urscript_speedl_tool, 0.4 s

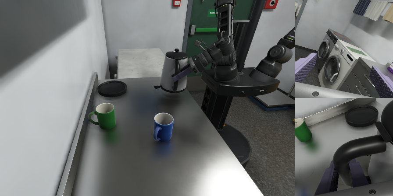R 143 351 751, -78 62 6, 8 1 100, 23. L 975 330 628, -36 7 -93, -90 -28 33, 110. Camera 513, 1 53 85, 100 -1 0

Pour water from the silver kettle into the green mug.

speedl(in_tool([0.000, -0.126, -0.047, 0.13, 0.00, -0.04]), a=5) # right
rq_move(255) # right
speedl(in_tool([0.000, 0.000, 0.000, 0.00, 0.00, 0.00]), a=5) # left
rq_move(0) # left
